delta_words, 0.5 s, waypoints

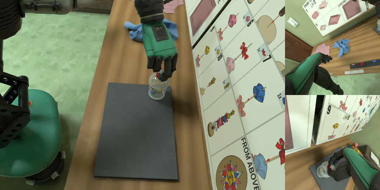R 81 432 451, 0 100 0, 41 0 -91, 14, tips 15 32 124, 24 59 126, 6 62 125, -11 43 56, -22 42 51. L -207 331 766, 0 100 0, -94 0 -34, 96, tips 15 12 123, 21 -106 124, 4 -106 125, -13 -107 122, -28 -104 102. Camera 538, 5 76 64, 100 -6 0

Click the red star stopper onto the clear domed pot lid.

R up 4 tipaway 0 close 14t501516495i497490497m501492497r500500500l501500500 L right 0 tipaway 0
